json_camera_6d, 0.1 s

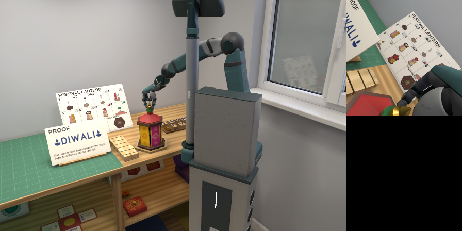R -129 -51 1472, -2 92 39, -83 -23 51, 9, tips 11 30 124, 18 63 125, 7 45 69. Base. Camera 729, -1 -93 -37
{"arm": {"position": [-0.129, -0.051, 1.472], "rotation": [-0.559, 0.313, -0.768, -0.829, -0.232, 0.509], "gripper": 0.009, "thumb": [0.011, 0.030, 0.124], "index": [0.018, 0.063, 0.125], "middle": [0.007, 0.045, 0.069]}, "base": [0.000, 0.000, 0.000]}

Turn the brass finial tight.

{"arm": {"position": [-0.129, -0.052, 1.472], "rotation": [-0.558, 0.311, -0.769, -0.829, -0.232, 0.508], "gripper": 0.000, "thumb": [0.015, 0.030, 0.124], "index": [0.015, 0.064, 0.125], "middle": [0.007, 0.045, 0.069]}, "base": [0.000, 0.000, 0.000]}
